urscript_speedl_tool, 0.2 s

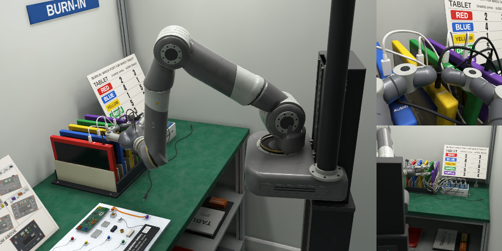R -306 624 1399, -56 -4 83, 83 -3 56, 5, tips 0 -16 157, 30 119 161, 0 13 160, -30 118 163. Base. Camera 854, -2 41 91, 100 6 0

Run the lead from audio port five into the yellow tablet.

speedl(in_tool([0.014, 0.003, -0.014, 0.00, 0.00, 0.00]), a=5)
rq_move(238)
set_thumb([0.000, -0.006, 0.001])
set_index([0.000, 0.009, -0.005])
set_middle([0.000, 0.000, 0.000])
set_ring([0.000, 0.007, -0.004])
set_base([0.000, 0.000, 0.00])
